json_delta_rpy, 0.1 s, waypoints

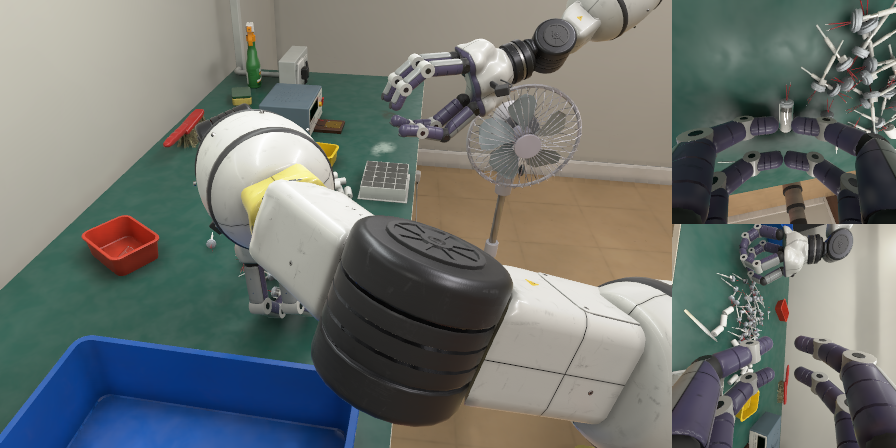R 764 33 248, 61 71 -34, 27 22 94, 35, tips 30 -30 234, 29 30 235, -29 30 235, -29 -30 234. L 727 399 15, -19 -22 -96, 35 -93 14, 17, tips 30 22 211, 29 -20 211, -29 -14 210, -29 13 210. Camera 249 948 663, 50 -67 -56, -80 -60 0

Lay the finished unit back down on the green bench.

{"right": {"position": {"x": 0.3, "y": 0.3, "z": -0.2}, "thumb": {"thumb_x": 0.1, "thumb_y": 0.0, "thumb_z": 0.1}, "index": {"index_x": 0.0, "index_y": -0.1, "index_z": 0.1}, "middle": {"middle_x": 0.0, "middle_y": -0.6, "middle_z": -0.1}, "ring": {"ring_x": 0.0, "ring_y": -0.1, "ring_z": -0.1}}, "left": {"position": {"x": 0.2, "y": -0.9, "z": -0.2}, "rotation": {"roll": -0.1, "pitch": 0.5, "yaw": -0.5}, "grip": 0.15, "thumb": {"thumb_x": 0.0, "thumb_y": 8.1, "thumb_z": -0.5}, "index": {"index_x": 0.0, "index_y": -7.9, "index_z": 0.1}, "middle": {"middle_x": 0.0, "middle_y": -11.6, "middle_z": 0.2}, "ring": {"ring_x": 0.0, "ring_y": 12.6, "ring_z": 0.2}}}
